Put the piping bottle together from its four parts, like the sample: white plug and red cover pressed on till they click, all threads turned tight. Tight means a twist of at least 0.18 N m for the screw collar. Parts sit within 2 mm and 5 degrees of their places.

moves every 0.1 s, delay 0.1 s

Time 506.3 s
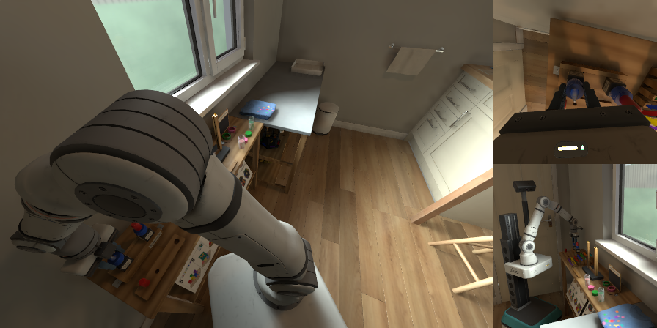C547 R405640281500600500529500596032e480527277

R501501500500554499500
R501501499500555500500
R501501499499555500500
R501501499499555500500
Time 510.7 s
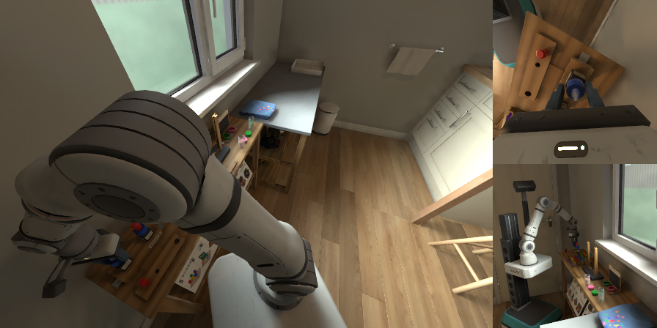C547 R405640281500600500405500470041e480527277

R500500500
R500500500500499500500
R500499500500500500460
R500500500500500500460
R500500500500500500460
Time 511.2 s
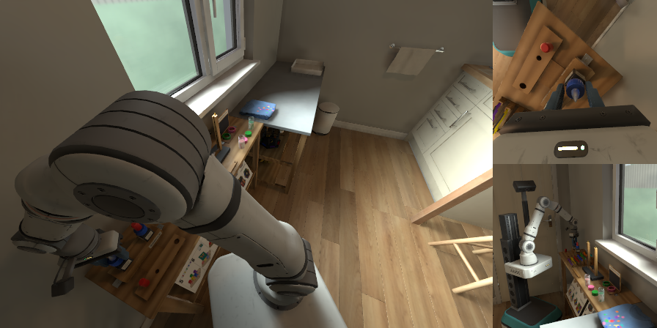C547 R405640281500600500407500463041e480527277

R500500500500500500460
hold
hold
R500500500500503500500
R500500500500516500500
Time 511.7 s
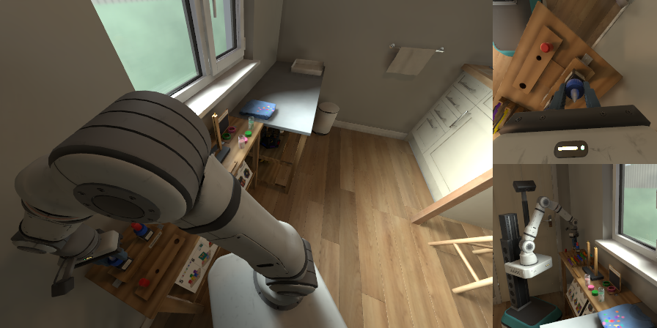C547 R405641281500600500407500463032e480527277

R501500500500530500500
R501500500500543500500
R501500500500550500500
R501500500500554500500
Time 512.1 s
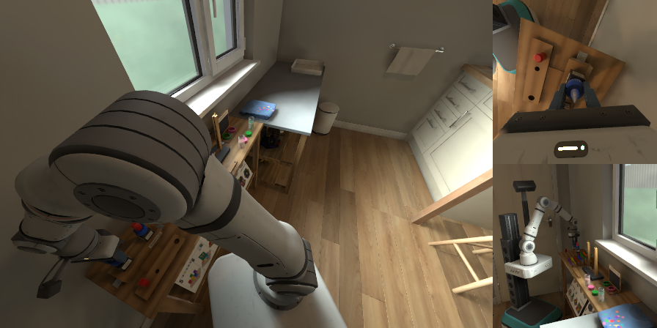C547 R405641281500600500400500510032e480527276

R501500500500555500500
R501500500499555499500
R501500500499554499500
R501500500500554499500
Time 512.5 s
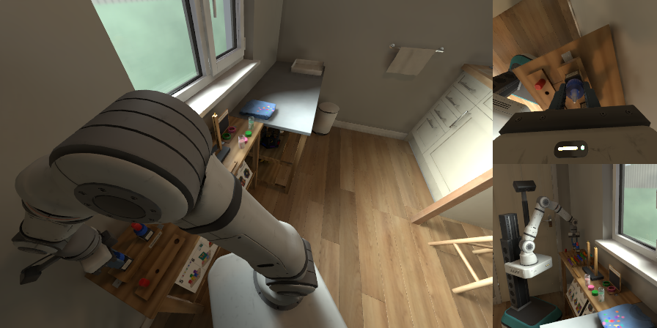C547 R405641281499600500429499571032e480527276

R501500500500555499500
R501500500499555499500
R501500500499555500500
R501500500500555500500
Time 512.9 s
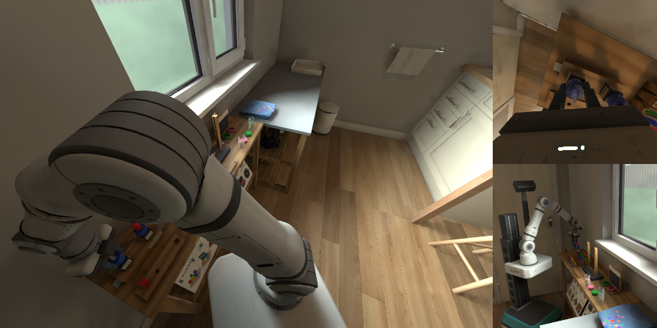C547 R405641281500600500499500600032e480527277

R501500500500554499500
R501500500499554499500
R501500500499555499500
R501500500500555500500
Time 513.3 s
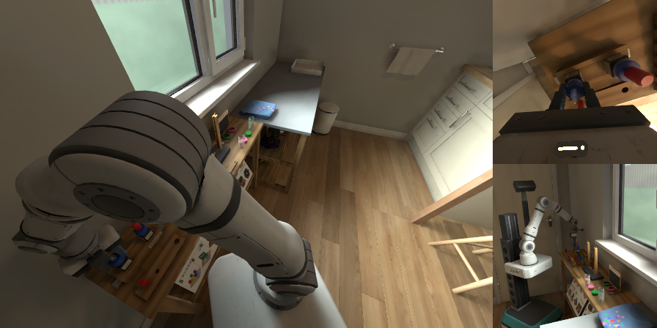C547 R405641281500600500577500564032e480527277

R501500500500555499500
R501500500500555499500
R501500500499554499500
R501500500500554500500
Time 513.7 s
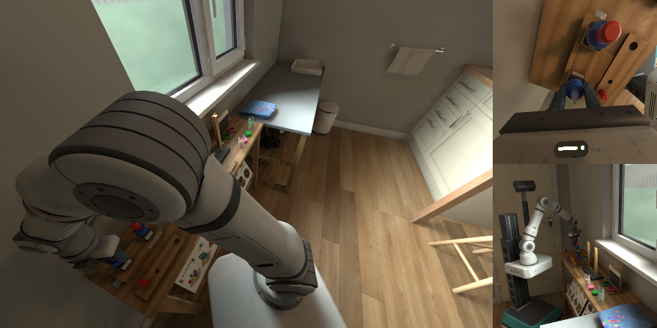C547 R405641281500600500600500492032e480528277

R501500500500554500500
R501500500500548500500
R501500500500539500500
R502500500500524500500
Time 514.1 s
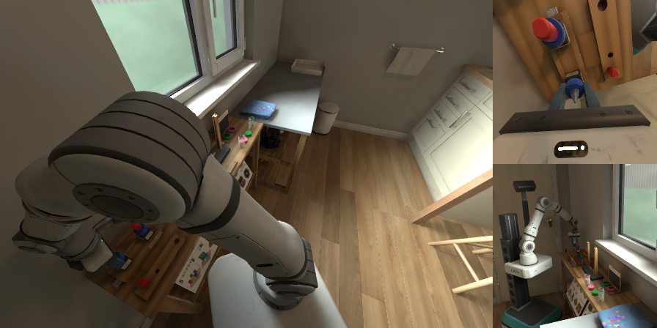C547 R405641281500600500577500436032e480528277

hold
hold
hold
hold
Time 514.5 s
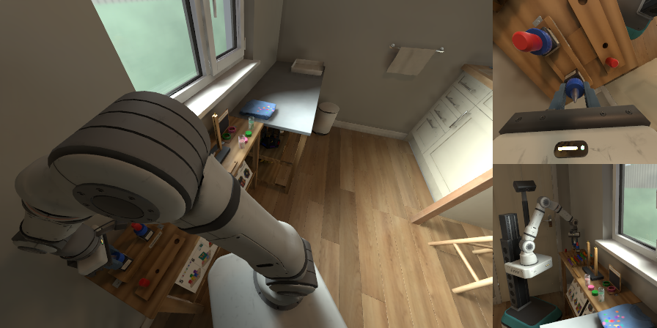C547 R405641281500600500563500423032e480528277

R502500500500502500515
hold
hold
hold
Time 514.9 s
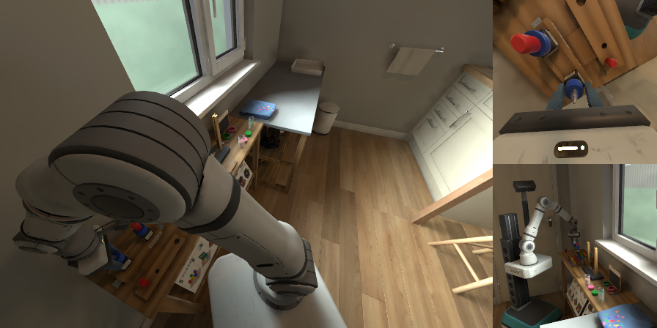C547 R405641281500600500562500422043e480528277

hold
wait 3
R500494500
R500487500500499500500
R501476500500498500500
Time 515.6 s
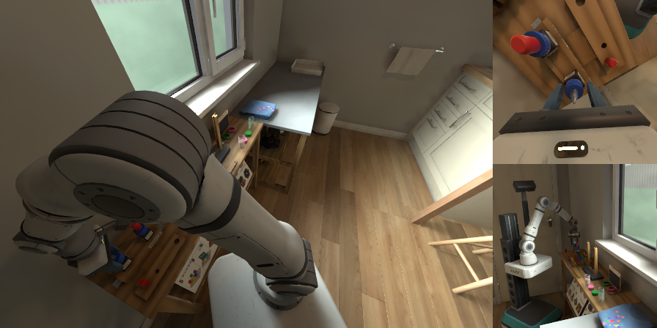C547 R406640281500600500562500421047e481527277

R503469499500495500489
R508465495500491500500
R515468490500487500500
R523485484500485500500
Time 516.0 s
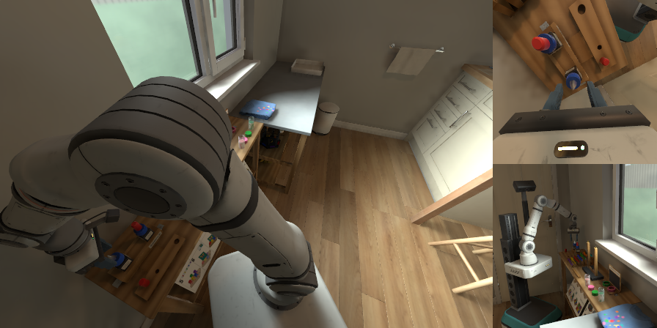C547 R407629280499600500567500426047e487524276

R529505481500484499500
R531525480500483499500
R529536481500482500500
R523540486500483500500
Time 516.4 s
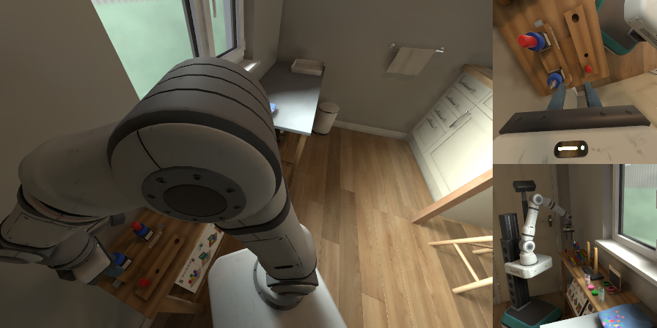C547 R418629273500600500582500443036e496520273

R515538491500485500500
R508530495500490500500
R504519497500494500500
R501508499
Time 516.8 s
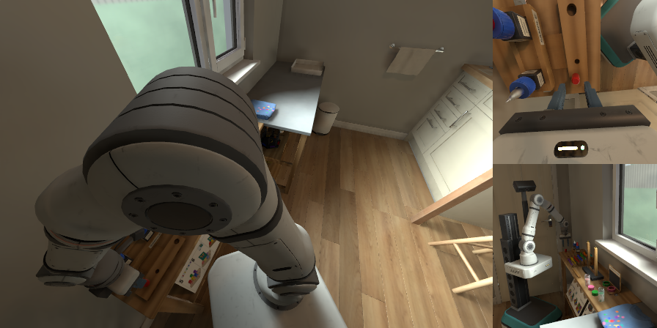C547 R425645269500600500593500463036e491522272

R500502500
hold
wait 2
R500504500
R499509500
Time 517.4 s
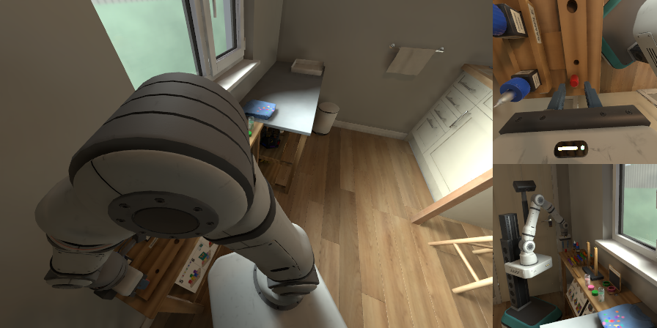C547 R425646269500600500593500464036e490522272

R499517501
R500521501
R500518500
R500512500
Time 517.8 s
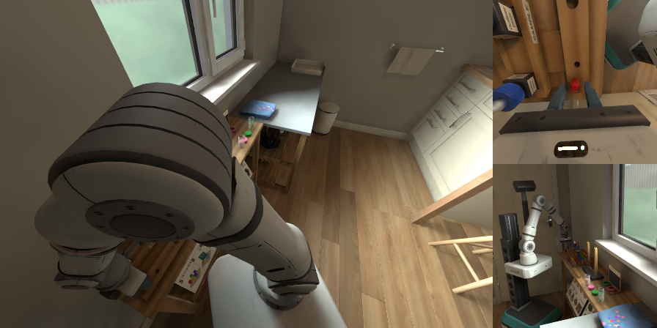C547 R425652269500600500593500464036e486524272

R500506500
hold
hold
R500500500500500500464
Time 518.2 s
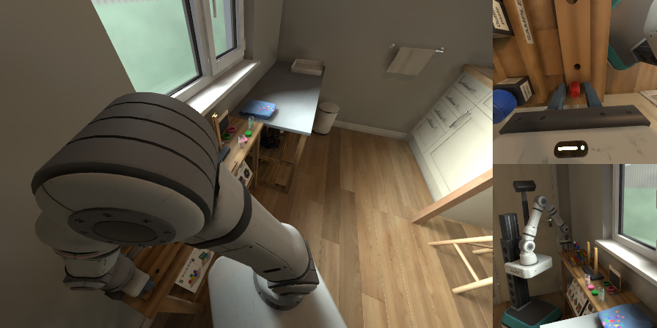C547 R425656269500600500593500464036e484526271

R500500500
hold
hold
hold
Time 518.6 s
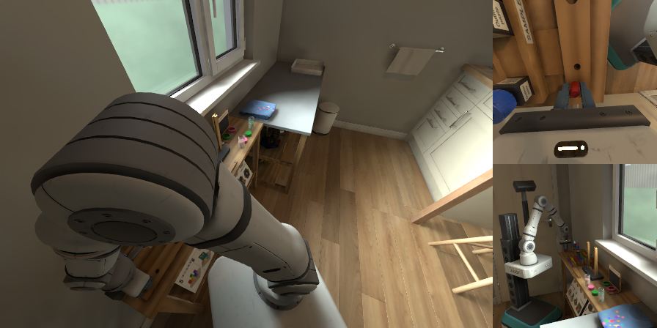C547 R425656269500600500593500464019e484526271

hold
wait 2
R500494500
R499486500
R497473502
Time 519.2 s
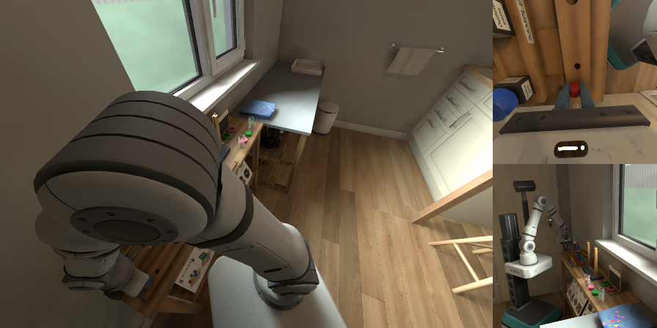C547 R425654269500600500593500464018e484525271

R492463505
R486456510
R479454513
R474456516
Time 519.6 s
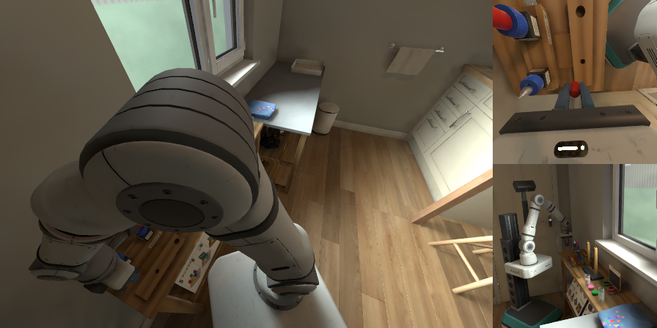C547 R421639272500600500593500464018e492522273

R472460518
R471470519
R474481517
R482495512
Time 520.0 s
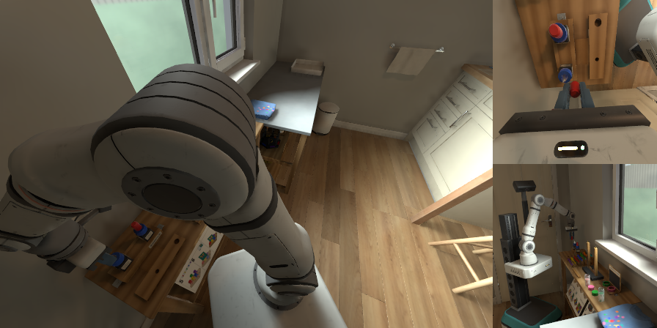C547 R409624279500600500593500464018e492522275

R491505506500500500500
R497506502
hold
R500500500
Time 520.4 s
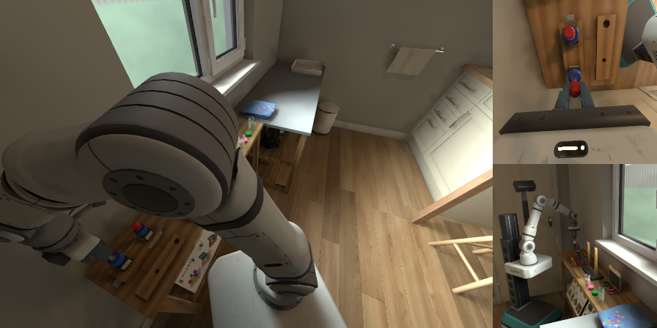C547 R405625281500600500593500464018e488524276

hold
hold
R500506500
R499512500
R499515500
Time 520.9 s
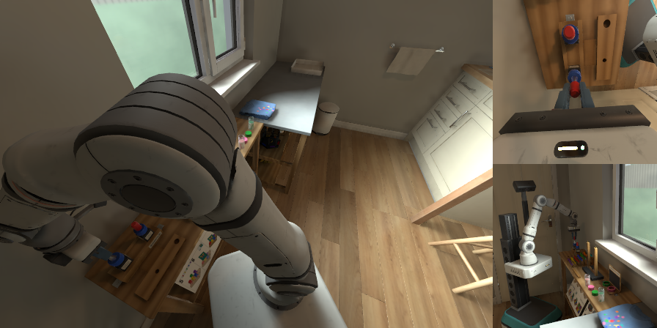C547 R405627281500600500593500464018e486524276

R500515500
R500514500
R500513500
R500511500
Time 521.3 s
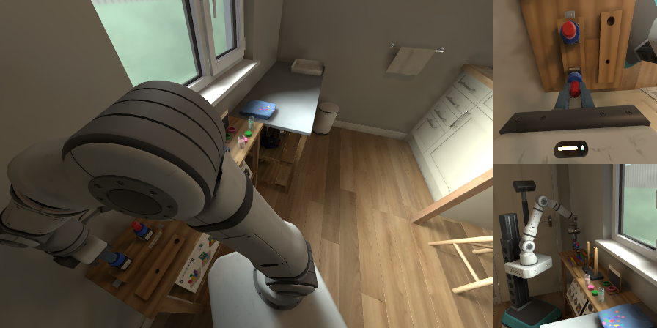C547 R405632281500600500593500464018e484525276

R500510500
R500511500
R500515500
R500517500
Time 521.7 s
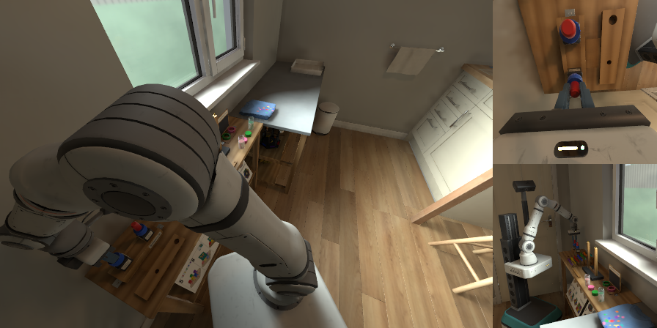C547 R404634281499600500593501464018e482526276

R500518499
hold
R500517500
R500511500
R500504500
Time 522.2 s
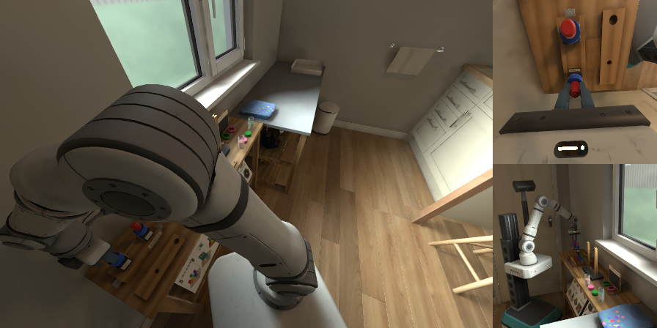C547 R404635281499600500593501464018e482526277

R500499500
R500494500
R500493500
R500494499
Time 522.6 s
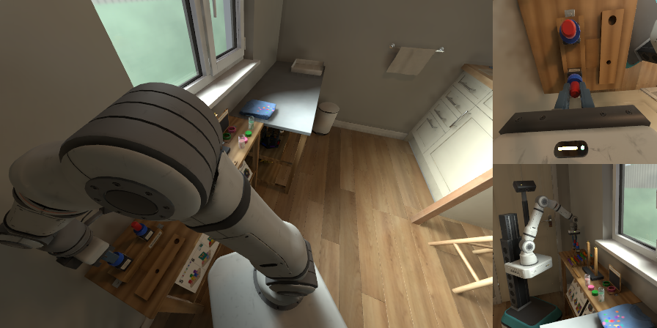C547 R405633281500600500593500464018e484526276

hold
hold
hold
R500503500
R500506500
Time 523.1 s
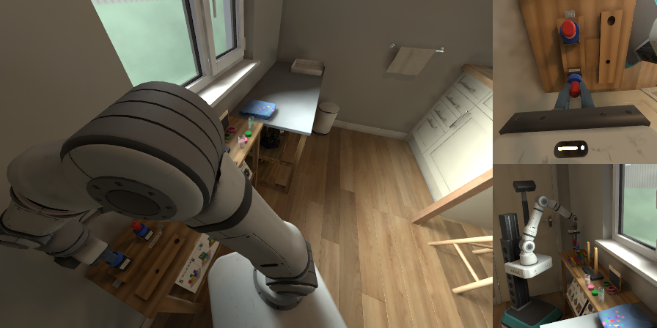C547 R405632281500600500593500464018e484525276

R500506500
R500503500500500500518
hold
hold
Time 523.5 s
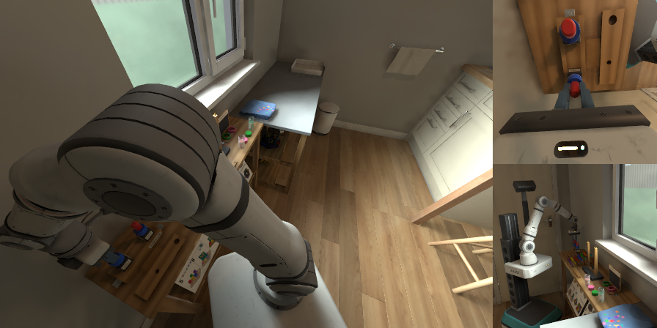C547 R405634281500600500593500464020e483526276

hold
hold
hold
R500495500
R500488500
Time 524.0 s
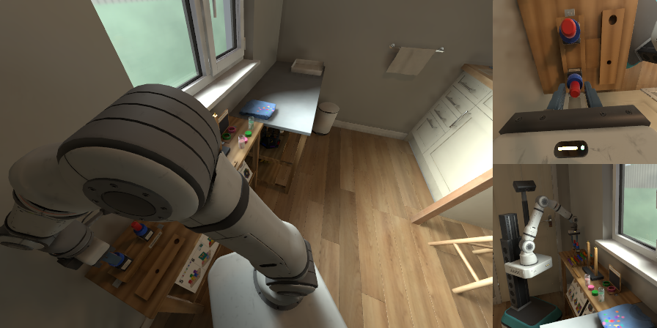C547 R405634281500600500593500464036e483526276

R502476499
R504467498
R509464496
R513467495
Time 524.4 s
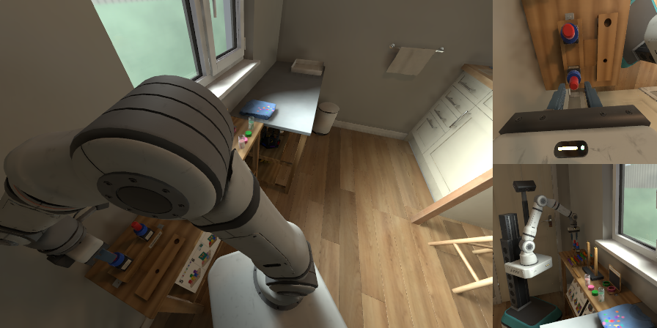C547 R406626281500600500593500464036e488524276

R513475495
R509485497
R504494499
R502498500
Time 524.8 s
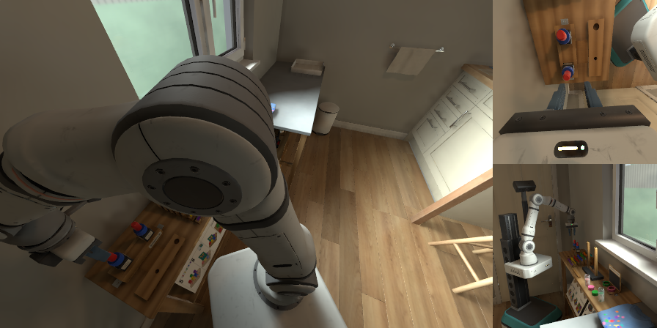C547 R410615279500600500593500464036e496520275

hold
hold
hold
hold
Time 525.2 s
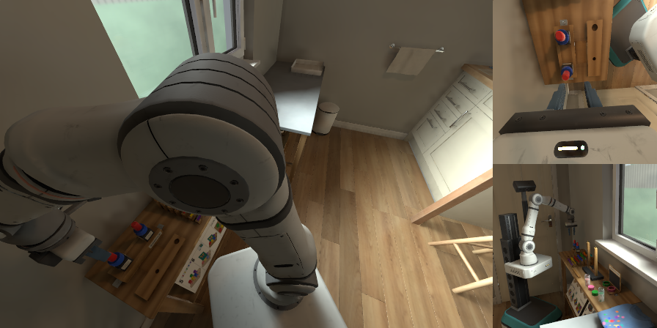C547 R411614279500600500593500464036e496520275

hold
hold
hold
hold
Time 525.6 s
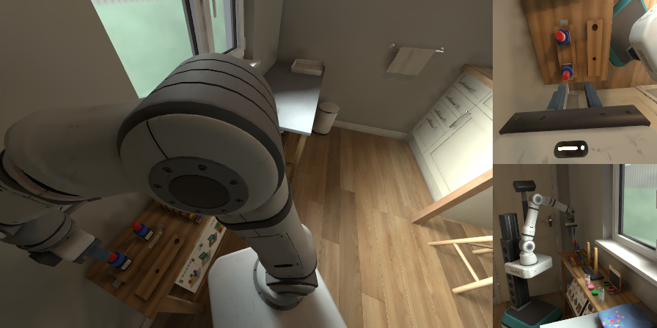C547 R411614279500600500593500464036e496520275

hold
hold
hold
hold
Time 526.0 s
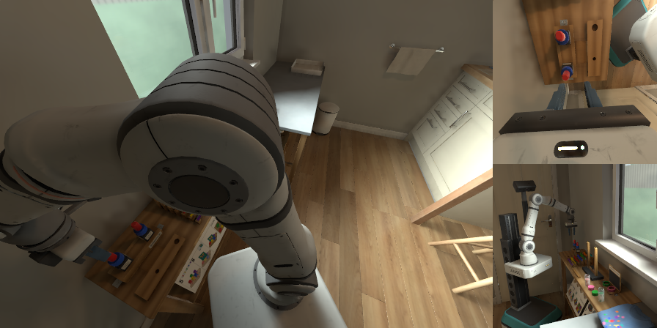C547 R411614279500600500593500464036e496520275

done
